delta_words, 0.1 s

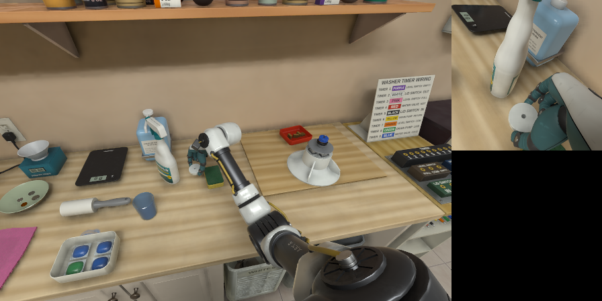R -117 555 549, -22 96 -18, -67 -1 74, 28, tips 15 17 125, 15 74 126, 6 45 63, -10 42 56, -22 41 51. Base. Head -35 40. Camera 1537, 0 65 76, 100 0 0

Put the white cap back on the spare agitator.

R right 37 up 13 near 10 tipaway 9 ccw 3 tipright 10 close 15t501515498i502486498m500500500r500500500l500501500 B500500500
